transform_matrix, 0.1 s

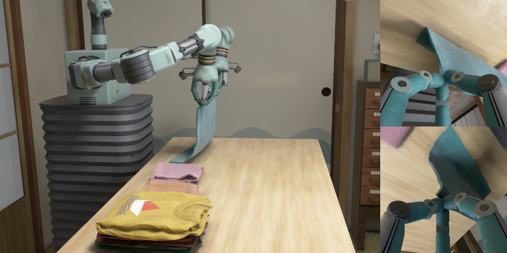R 481 -195 1046, -13 25 -96, -13 95 27, 0, tips 0 -7 142, 8 2 143, -8 3 143. L 481 87 1045, -14 -25 -96, 85 -52 1, 2, tips 0 9 145, 4 -7 142, -7 -7 143. Base. Camera 737 -1786 1290, -19 96 -20, 98 18 -3
right matrix: -0.983 -0.133 -0.129 0.481 -0.163 0.953 0.254 -0.195 0.089 0.271 -0.958 1.046; gripper: 0.000; thumb: 0.000 -0.007 0.142; index: 0.008 0.002 0.143; middle: -0.008 0.003 0.143
left matrix: 0.500 0.855 -0.139 0.481 0.817 -0.519 -0.253 0.087 -0.289 0.013 -0.957 1.045; gripper: 0.002; thumb: 0.000 0.009 0.145; index: 0.004 -0.007 0.142; middle: -0.007 -0.007 0.143
base: 0.000 0.000 0.000

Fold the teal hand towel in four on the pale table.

right matrix: -0.982 -0.133 -0.130 0.502 -0.164 0.952 0.257 -0.195 0.090 0.274 -0.958 1.030; gripper: 0.011; thumb: 0.000 0.007 0.134; index: -0.015 -0.008 0.126; middle: 0.014 -0.008 0.126
left matrix: 0.499 0.855 -0.141 0.502 0.816 -0.519 -0.254 0.086 -0.291 0.012 -0.957 1.029; gripper: 0.011; thumb: 0.000 -0.009 0.133; index: -0.012 0.007 0.127; middle: 0.014 0.008 0.127
